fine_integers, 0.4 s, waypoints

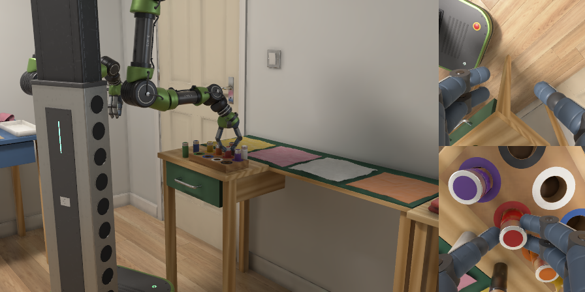R 380 -372 853, 0 0 -100, -57 82 0, 18, tips 0 -18 145, 12 17 146, -12 16 146. L 360 200 953, 0 0 -100, 94 34 0, 45, tips 0 32 146, 12 -30 147, -12 -30 147. Base. Camera -1338 -1252 1337, 86 46 -24, 47 -88 0
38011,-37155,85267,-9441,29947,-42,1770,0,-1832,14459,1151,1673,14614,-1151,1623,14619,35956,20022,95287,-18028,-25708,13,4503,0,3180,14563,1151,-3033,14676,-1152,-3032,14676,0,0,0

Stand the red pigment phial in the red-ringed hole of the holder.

38010,-37162,85263,-9442,29951,-41,2924,0,-2640,14493,1151,2495,14653,-1151,2471,14653,35939,20023,95295,-18027,-25706,11,4566,0,3218,14595,1152,-3069,14683,-1152,-3069,14683,-1,1,0
